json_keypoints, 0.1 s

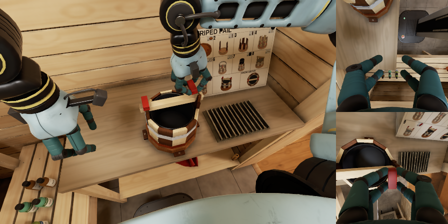R 405 -168 1065, 9 -26 -96, 0 -97 26, 13, tips 19 -14 130, 19 15 130, -19 15 130, -19 -14 130. L 307 129 1071, 0 0 -100, -100 0 0, 39, tips 18 28 131, 19 -27 131, -19 -28 131, -19 27 131. Base. Head -15 54. Camera 123 -19 1364, 56 -15 -81, -26 -96 0
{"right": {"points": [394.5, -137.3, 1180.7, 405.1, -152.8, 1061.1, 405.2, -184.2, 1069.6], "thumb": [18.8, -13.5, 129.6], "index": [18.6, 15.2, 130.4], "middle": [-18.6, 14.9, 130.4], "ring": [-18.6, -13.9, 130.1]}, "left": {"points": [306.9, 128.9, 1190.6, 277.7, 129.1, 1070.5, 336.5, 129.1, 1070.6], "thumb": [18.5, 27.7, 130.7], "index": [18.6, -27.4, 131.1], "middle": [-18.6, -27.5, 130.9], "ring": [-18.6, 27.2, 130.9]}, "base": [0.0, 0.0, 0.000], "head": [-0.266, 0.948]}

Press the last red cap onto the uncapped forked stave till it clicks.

{"right": {"points": [395.5, -149.4, 1163.0, 406.1, -170.8, 1045.0, 406.1, -190.1, 1050.2], "thumb": [18.7, 4.1, 120.8], "index": [18.6, -14.7, 113.4], "middle": [-18.6, -15.1, 113.4], "ring": [-18.6, 14.9, 114.5]}, "left": {"points": [306.8, 128.4, 1190.6, 277.4, 128.8, 1070.6, 336.4, 128.7, 1070.7], "index": [18.6, -27.5, 131.0], "middle": [-18.6, -27.6, 130.9], "ring": [-18.6, 27.7, 130.9]}, "base": [-0.1, -0.2, 0.000]}
